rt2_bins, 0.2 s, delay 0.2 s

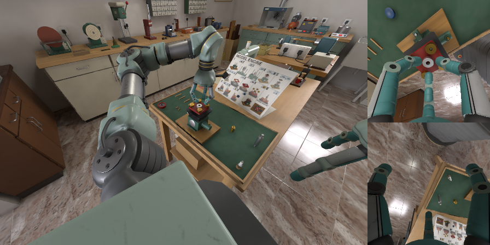R 383 -3 292, 0 0 -100, 0 100 0, 142, tips 0 -82 147, 71 41 147, -71 41 147. L 405 453 198, 0 0 -100, 10 -100 0, 31, tips 0 24 147, 20 -12 147, -21 -12 146. Base. Head 59 45. Camera 68 72 539, 37 61 -70, 85 -52 0

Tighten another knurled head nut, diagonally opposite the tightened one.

0 128 128 128 128 128 128 0 128 128 128 128 128 128 128 128 128 123 132 127 128 128 185 200 128 128 128 128 128 128 128 128 128 128 128 128 128 128
